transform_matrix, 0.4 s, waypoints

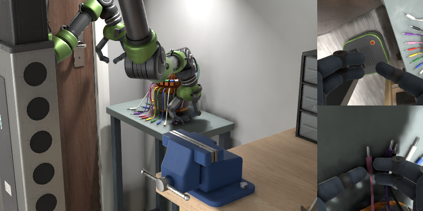R 500 68 4, -26 10 -96, -92 29 28, 9, tips 0 -13 129, 12 12 130, -12 13 131. L 334 273 209, -18 8 -98, 86 -47 -19, 13, tips 0 16 130, 12 -14 131, -12 -14 131. Base. Camera -619 -1353 672, 55 77 -32, 81 -59 -1
right matrix: -0.305 -0.917 -0.258 0.500 -0.952 0.287 0.105 0.068 -0.022 0.278 -0.960 0.004; gripper: 0.009; thumb: 0.000 -0.013 0.129; index: 0.012 0.012 0.130; middle: -0.012 0.013 0.131
left matrix: 0.474 0.863 -0.176 0.334 0.880 -0.468 0.080 0.273 -0.013 -0.193 -0.981 0.209; gripper: 0.013; thumb: 0.000 0.016 0.130; index: 0.012 -0.014 0.131; middle: -0.012 -0.014 0.131
base: 0.000 0.000 0.000

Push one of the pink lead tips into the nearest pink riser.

right matrix: -0.298 -0.920 -0.256 0.497 -0.954 0.281 0.099 0.068 -0.019 0.274 -0.962 0.004; gripper: 0.002; thumb: 0.000 -0.010 0.130; index: 0.012 0.008 0.130; middle: -0.012 0.008 0.131
left matrix: 0.475 0.863 -0.174 0.334 0.880 -0.468 0.083 0.273 -0.010 -0.192 -0.981 0.209; index: 0.012 -0.015 0.131; middle: -0.012 -0.015 0.131
